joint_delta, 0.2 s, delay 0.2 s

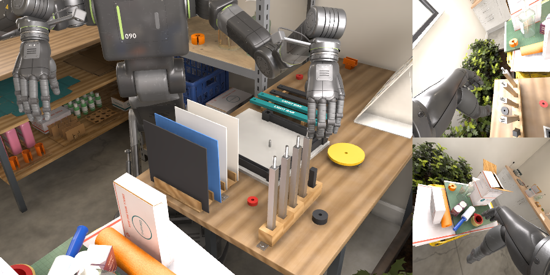R joints 96 42 -72 99 67 -90 53, 539 -183 1161, 0 0 -100, 100 0 0, 96, tips 15 -12 123, 21 106 124, 4 106 125, -13 107 122, -28 104 102. L joints 67 30 -6 63 36 -95 -17, 622 405 1102, 0 0 -100, -98 20 0, 57, tips 15 -12 124, 21 -83 126, 4 -85 125, -12 -84 122, -27 -85 109. Torso joints 335. Base. Camera 1428 137 1629, -83 3 -56, 7 100 -5

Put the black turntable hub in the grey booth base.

Rt500500500i500500500m500500500r500500500l500500500 L415526534440535605402499t500501500i500501500m500502500r500502500l500501500 B500500500
